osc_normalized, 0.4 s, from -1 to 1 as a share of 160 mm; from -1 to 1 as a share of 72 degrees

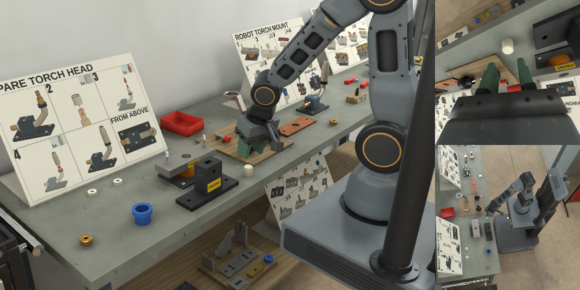R 387 52 78, 28 -6 -96, 21 98 0, 37. Base. Camera -273 878 616, 61 -65 -45, -73 -69 1

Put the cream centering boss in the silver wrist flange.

[0.062, 0.008, -0.252, 0.000, 0.000, 0.000, 0.21, 0.000, 0.000, 0.000]
